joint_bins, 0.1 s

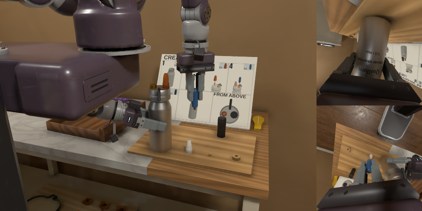R joints 16 17 42 108 -2 13 -44, 349 -273 221, 1 -1 -100, -50 87 -1, 17. L joints -35 83 17 95 -24 -84 -6, 390 -147 108, 47 -81 -33, 86 50 0, 76. Torso joints 872. Base. Camera -362 -435 447, 88 34 -33, 35 -94 -2

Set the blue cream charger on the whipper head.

116 116 126 139 128 132 122 0 128 128 128 128 128 128 128 178 128 128 128 128
